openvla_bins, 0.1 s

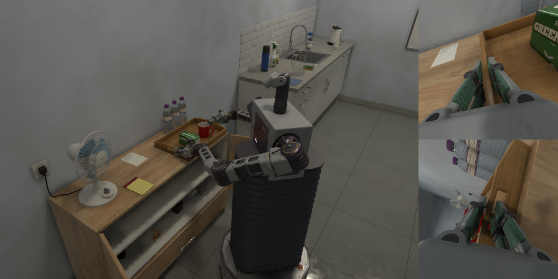R 10 -137 2339, -90 30 -33, 6 81 59, 21. L -211 81 2009, -75 6 66, 58 -42 70, 11. Camera 1940, 0 -86 -51

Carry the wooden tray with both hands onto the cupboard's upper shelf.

127 128 128 128 128 128 64 128 128 128 128 128 128 0
